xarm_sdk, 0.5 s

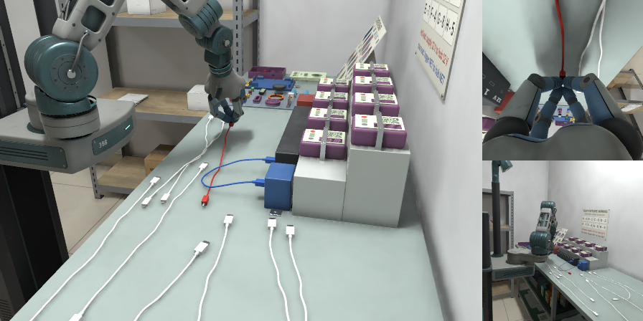R 391 300 867, 2 43 -90, -76 59 26, 4, tips 0 -13 159, 14 0 159, 0 10 157, -9 0 158. Base. Camera 743 -795 1276, -26 86 -44, 96 28 -1
arm.set_servo_cartesian([390.8, 300.0, 867.0, 163.7, 19.5, -133.3])
arm.set_gripper_position(23)
arm.move_thumb(0.0, -13.0, 158.6)
arm.move_index(13.7, 0.0, 158.6)
arm.move_middle(0.0, 10.3, 157.3)
arm.move_ring(-9.0, 0.0, 158.2)
base.move(0.0, 0.0, 0.0)

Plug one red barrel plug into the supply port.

arm.set_servo_cartesian([399.3, 365.7, 887.0, 162.5, 17.7, -154.8])
arm.set_gripper_position(0)
arm.move_thumb(0.0, -1.8, 153.1)
arm.move_index(-2.5, 0.0, 150.2)
arm.move_middle(0.0, -2.0, 150.2)
arm.move_ring(4.8, 0.0, 150.3)
